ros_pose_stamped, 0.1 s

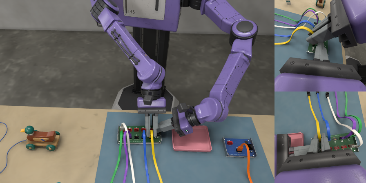R 674 151 855, 59 16 -79, 25 -97 0, 13. L 643 167 839, 20 -84 -51, -97 -25 2, 0. Camera 1124 213 1531, -67 -17 -72, -24 97 -1
right_pose: {position: {x: 0.6744, y: 0.1513, z: 0.8549}, orientation: {x: -0.938, y: -0.121, z: -0.322, w: 0.041}}
right_gripper: {position: 0.0128}
left_pose: {position: {x: 0.6426, y: 0.1673, z: 0.8388}, orientation: {x: 0.689, y: -0.529, z: 0.386, w: 0.312}}
left_gripper: {position: 0.0000}

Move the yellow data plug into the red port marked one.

right_pose: {position: {x: 0.6768, y: 0.1519, z: 0.8508}, orientation: {x: -0.940, y: -0.121, z: -0.317, w: 0.041}}
right_gripper: {position: 0.0000}
left_pose: {position: {x: 0.6430, y: 0.1677, z: 0.8240}, orientation: {x: 0.695, y: -0.531, z: 0.375, w: 0.308}}
